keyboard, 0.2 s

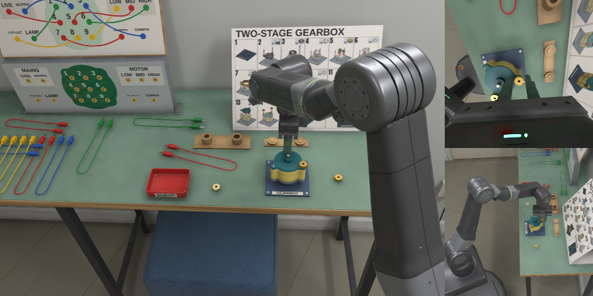R 113 770 754, 0 100 0, 16 0 99, 26. Base. Camera 861, -6 71 70, 100 8 0

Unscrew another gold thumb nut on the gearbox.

> e23 x26
